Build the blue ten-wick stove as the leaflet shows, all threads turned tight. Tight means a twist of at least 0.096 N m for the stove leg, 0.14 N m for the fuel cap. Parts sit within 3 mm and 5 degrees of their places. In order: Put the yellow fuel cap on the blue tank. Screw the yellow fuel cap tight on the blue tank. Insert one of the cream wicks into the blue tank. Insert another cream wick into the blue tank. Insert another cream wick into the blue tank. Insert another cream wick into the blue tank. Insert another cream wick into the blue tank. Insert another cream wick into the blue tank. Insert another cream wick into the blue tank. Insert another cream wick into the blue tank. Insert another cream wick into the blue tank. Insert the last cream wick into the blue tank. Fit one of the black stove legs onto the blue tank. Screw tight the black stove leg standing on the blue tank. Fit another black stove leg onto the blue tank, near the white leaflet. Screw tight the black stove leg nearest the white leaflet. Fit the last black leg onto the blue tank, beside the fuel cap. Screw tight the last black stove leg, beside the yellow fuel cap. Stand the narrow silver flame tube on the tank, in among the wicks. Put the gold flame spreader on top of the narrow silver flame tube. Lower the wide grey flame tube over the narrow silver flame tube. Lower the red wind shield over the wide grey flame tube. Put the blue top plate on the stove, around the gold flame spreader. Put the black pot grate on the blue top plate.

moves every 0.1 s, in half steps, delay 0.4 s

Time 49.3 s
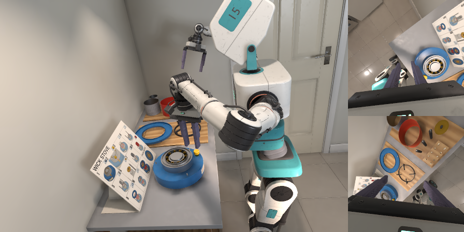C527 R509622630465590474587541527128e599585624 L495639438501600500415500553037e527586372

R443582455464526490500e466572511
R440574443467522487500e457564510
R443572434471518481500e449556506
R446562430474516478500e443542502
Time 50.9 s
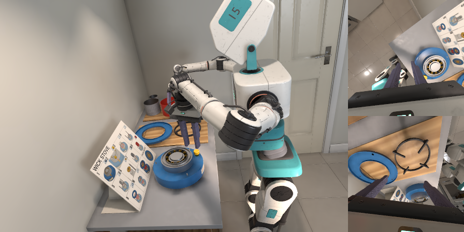C527 R476672593487586451585485450128e562618626 L495639438501600500415500553037e527586372

R490488519525516486500e471456481
R491482522524516491500e477460483
R492480524523516493500e485458484
R493480526521514494500e485464484
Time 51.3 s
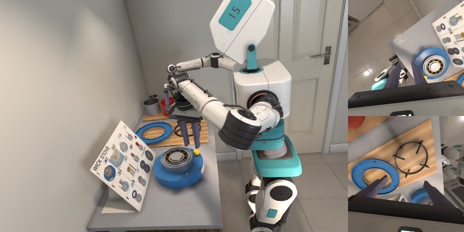C527 R473671593495594467576482438128e552609622 L495640438500600500415500553037e527585371

R495478526519514495500e488468485
R496480525516512498500e491470488
R498482522515510499500e496474491
R498486518512508498500e494480489
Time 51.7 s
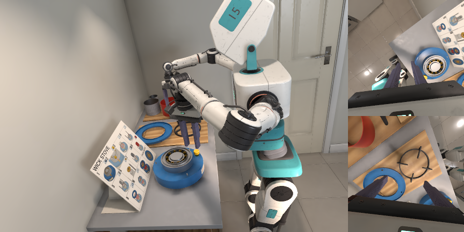C527 R471667598499599485567490426128e547600619 L495639438501600500415500553037e527586372

R498490511508506499500
R498494507504504500500
R500496504
hold
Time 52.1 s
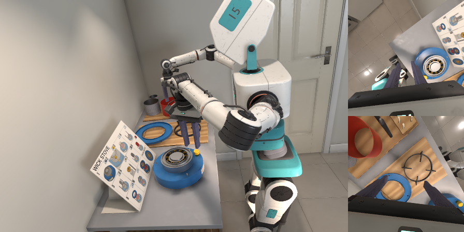C527 R470663604500600498560498420128e545592615 L495639438501600500415500553037e527586372

hold
R512506510500484500460
R527514526500464500460
R545526547500446500460
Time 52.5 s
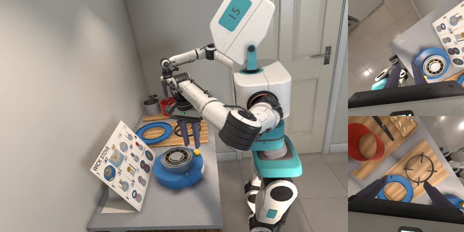C527 R470662605500600500558500419128e545592615 L495639438501600500415500553037e527586372

R559536561500434500500
R566542569500428500460
R569542570499428498460
R569542570501428497460e567522524
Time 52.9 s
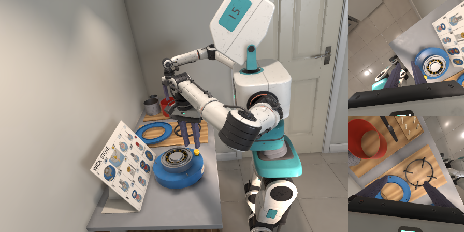C527 R475665611500600500576500435125e550594619 L495639438501600500415500553037e527586372

R569544570502426499460
R566546569500426500460
R566550567499430498460
R560552563502442499472
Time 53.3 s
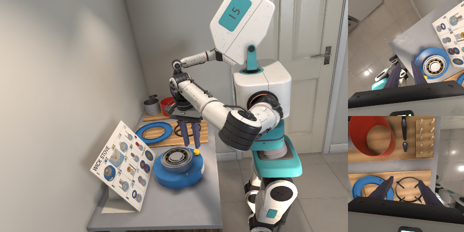C527 R490674626500600500599500484088e565601626 L495639438501600500415500553037e527586372

R552554553502458499500
R533546532500478500500
R514534514
R501518504
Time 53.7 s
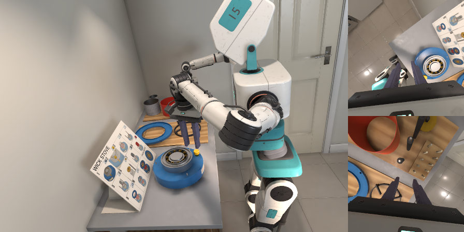C527 R503683639500600500596500529048e575606629 L495639438501600500415500553037e527586371

R500506500502500499500
R500500500
hold
hold
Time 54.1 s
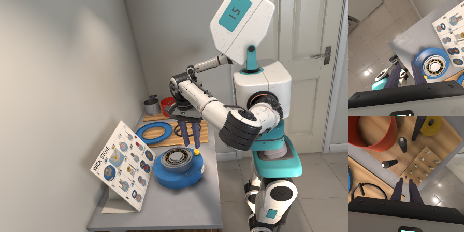C527 R509692645500600500590500543020e581610630 L495639438501600500415500553037e527586372

hold
R500512500
R500526500
R502530499
R499524498500500500486
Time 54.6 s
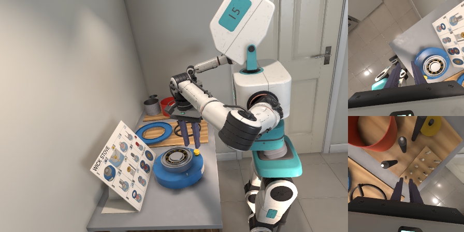C527 R509693645500600500590500543020e581610630 L495639438501600500415500553037e527586372

R500516500
R498508501
R500502500
hold
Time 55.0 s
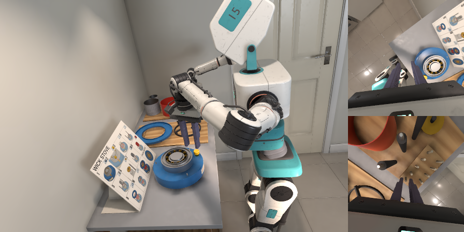C527 R509698645500600500590500543020e580610630 L495639438501600500415500553037e527586372

hold
hold
hold
hold
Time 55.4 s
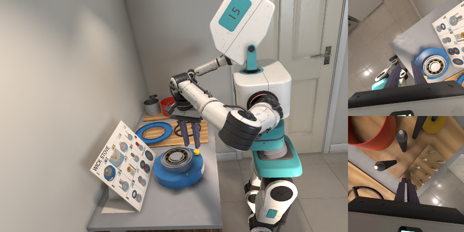C527 R509699645500600500590500543007e579610630 L495639438501600500415500553037e527586372

R500482500
R499460498
R498430494
R496412484
R488416457
R479434427
R472452402
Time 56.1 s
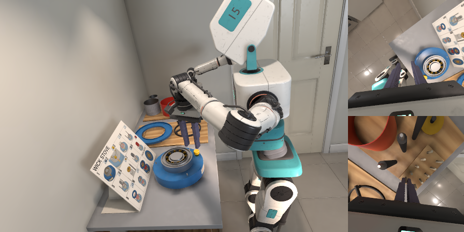C527 R509693645500600500590500543007e581610630 L495639438501600500415500553037e527586372

R468466386e466478496
R467476378e457470493
R467480378
R467484378
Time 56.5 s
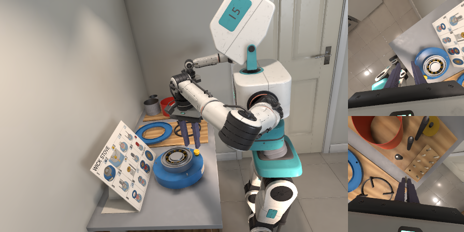C527 R505676633500600501590500543007e580607630 L495639438501600500415500553037e527586372

R467488378
R466490376e426472474
R466492376e421468466
R464490377e418470458
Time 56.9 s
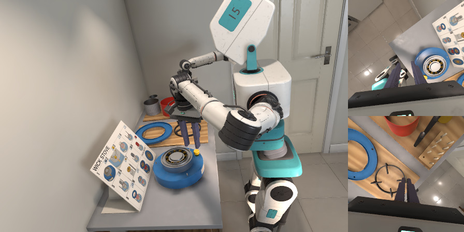C527 R498671607500600501590499543007e568601627 L495639438501600500415500553037e527586372

R467492378e417474450
R467494378e419476443
R467494378e420480436
R464494377e421482427
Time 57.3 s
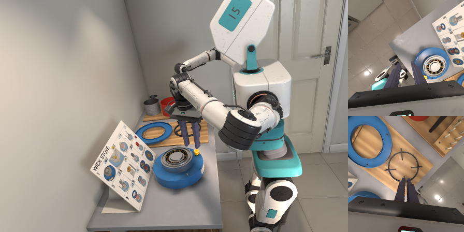C527 R492669583500600501590499543007e556596622 L495639438500600500415500553037e527586372

R465494379e425488419
R466494376e431490413
R467496378e437494406
R467496378e444498401
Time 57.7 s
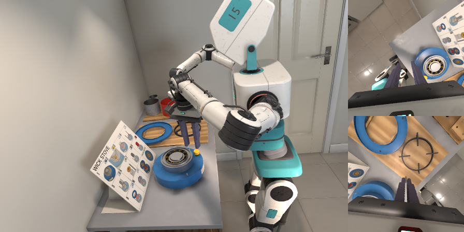C527 R485668556501600501590499543007e537590609 L495639438501600500415500553037e527586372

R467498378e453502398
R466498376
R464500377
R465502379
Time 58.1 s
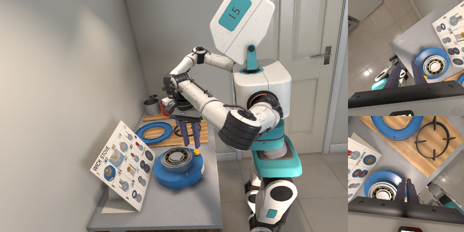C527 R478666529501600501590499543007e521588589 L495639438500600500415500553037e527586372

R467506382
R470514398
R478524423
R485528459
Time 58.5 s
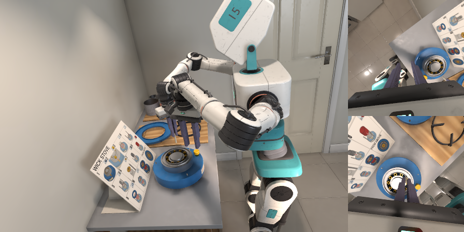C527 R471666502501600501590499543007e512590564 L495639438501600500415501553037e527586372

R491530488
R496520501
hold
hold
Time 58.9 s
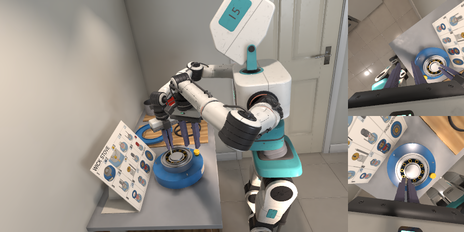C527 R466670478501600501590499543007e511598537 L495639438501600500415500553037e527586372

hold
hold
hold
R500512500
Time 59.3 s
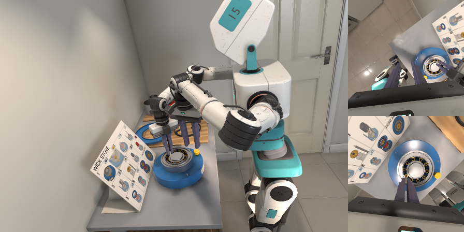C527 R465673478500600500590500543007e510599537 L495639438501600500415500553037e527586372

R502528499
R502544499
R500552500
R500546500
R500534500498500501513
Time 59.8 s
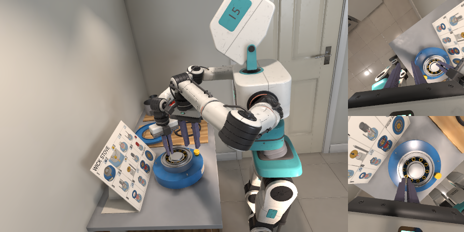C527 R465675478500600500590500543007e510600537 L495639438501600500415500553037e527586372

R500518500
R500508500
hold
hold
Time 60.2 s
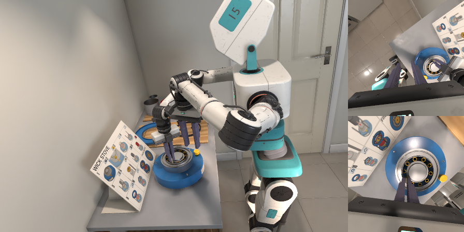C527 R465686478500600500590500543007e510606537 L495639438501600500415500553037e527586372

hold
hold
hold
hold
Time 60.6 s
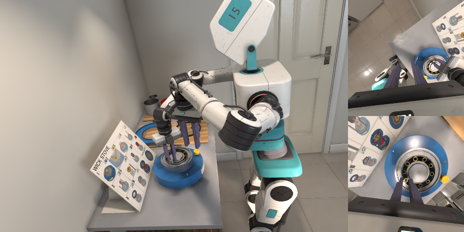C527 R465687478500600500590500543020e509606538 L495639438501600500415500553037e527586372

hold
hold
hold
R500482500
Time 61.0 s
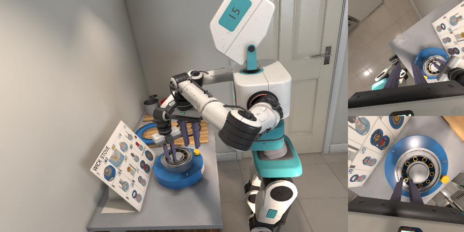C527 R465687478500600500590500543020e509606538 L495639438501600500415500553037e527586372

R503466507
R512460538
R525464572e498454586
R533472601e505450611
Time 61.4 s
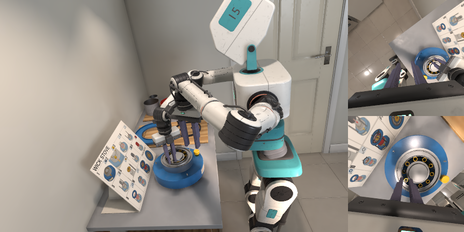C527 R465685478500600500590500543020e510605538 L495640438501600500415500553037e527586372

R541484615
R544492622
R544496624
R542498623
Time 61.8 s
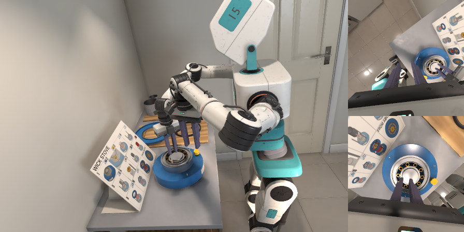C527 R469678489499600500590501543020e509599548 L495640438501600500415500553037e527586371

R542502623
R544504624
R544506624e568498596
R543508625e573502588
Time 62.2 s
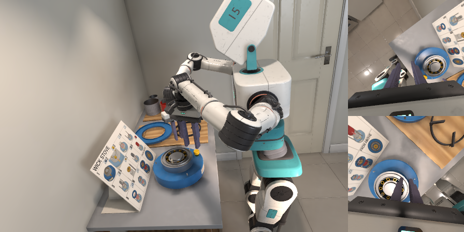C527 R479676518499600499590501543020e517592582 L495639438501600500415500553037e527586371

R542508623e584508586
R542508623
R544508622
R544510622
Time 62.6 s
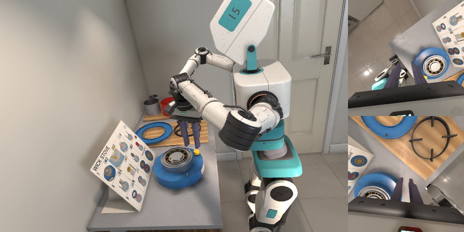C527 R487677542499600499590501543020e527591599 L495640438501600500415500553037e527586371

R541512621
R541512621e596528541
R544512622e592528530
R541514621e589530522
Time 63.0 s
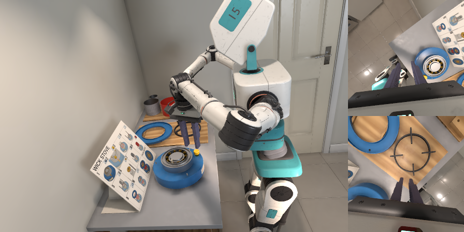C527 R496679569500600499590501543020e547595618 L495639438501600500415500553037e527586371

R541516621
R541516621
R544516622
R541518621
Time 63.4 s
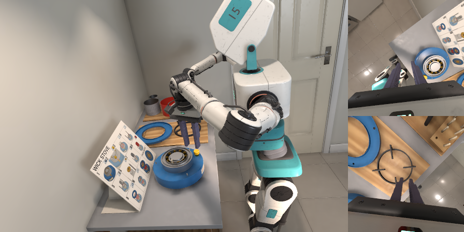C527 R506682598500600499590501543020e574604629 L495640438501600500415500553037e527586371

R540522618
R535524604
R530524585
R517524551
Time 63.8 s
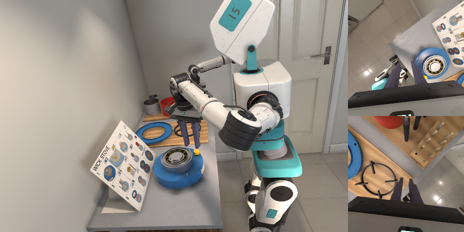C527 R514685622500600499590501543020e587610630 L495639438501600500415500553037e527586371

R506524521
R500516506
R498506501502500499500
hold
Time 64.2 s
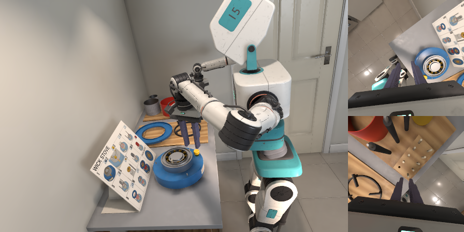C527 R521691643500600499590501543020e594614630 L495639438501600500415500553037e527586372

hold
hold
R499512498
R497524499
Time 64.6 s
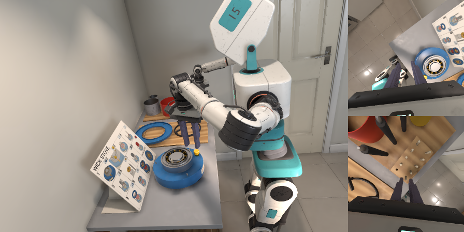C527 R521693644500600500590500543020e594614630 L495639438501600500415500553037e527586372

R498528501
R500524500500500500486
R500516500
R500508500
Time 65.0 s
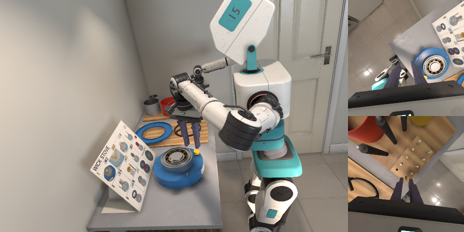C527 R521695644500600500590500543020e593614630 L495639438501600500415500553037e527586372

hold
hold
hold
R500502500
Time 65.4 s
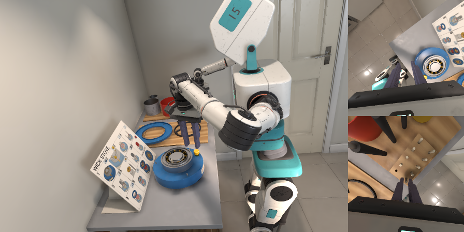C527 R521699644500600500590500543008e592614630 L495639438501600500415500553037e527586372

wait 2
R500484500
R499462498
R498430494
R496410484500498500500
R488416457500496500500
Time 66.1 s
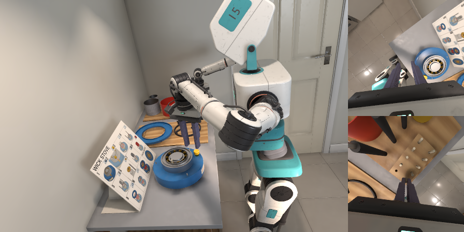C527 R521699644501600500590500543007e592614630 L495640438501600500415500553037e527586372

R477434427500494500500
R469452401500494500500
R465464385499494498500
R464476381499494498500
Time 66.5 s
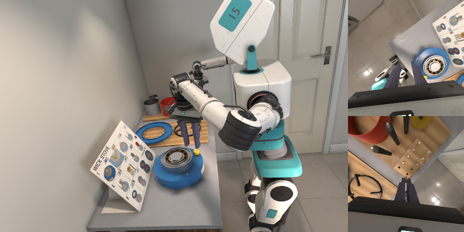C527 R519681639500600500590500544007e594613630 L495639438501600500415500553037e527586372

R463482379e442466498
R463486377498496501500e431458494
R463486377498494501500
R463490377498494501500
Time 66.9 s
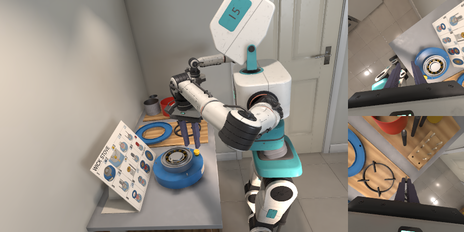C527 R513673619500600501588500548007e589611630 L495639438501600500415500553037e527586372

R462490375498494501500
R462492375498494501500
R463492377498494501500e401462452
R463494377e401464441
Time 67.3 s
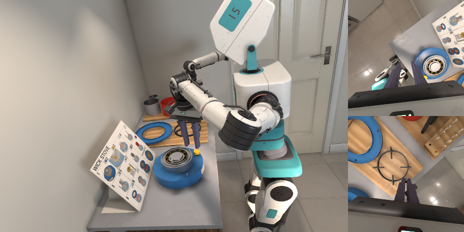C527 R506670592500600501586499551007e574602628 L495639438501600500415500553037e527586372

R461494378498496501500e405470433
R462494375496494501500e408478426
R462494375496494501500e413484417
R463496377498494501500e420488411
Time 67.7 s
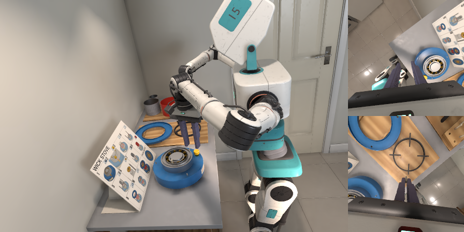C527 R498668565500600501584499555007e552595620 L495639438501600500415500553037e527586372

R463496377498494501500e427492403
R463496377498494501500e436496398
R463496377e443502393
R461498378498496501500e452506390
